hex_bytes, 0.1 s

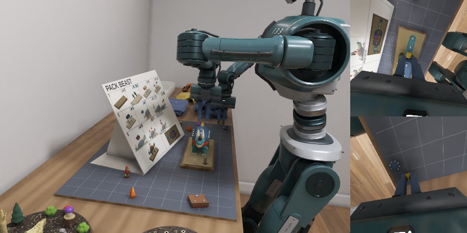R 246 425 1451, 0 100 -1, -98 0 21, 11. L 129 330 1166, 0 100 1, 99 0 -13, 17. Base. Camera 461, 2 28 96, 100 -7 0

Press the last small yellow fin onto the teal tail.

90A83C7B0800800800FFF78A7CF7B980680770CAE1800800800
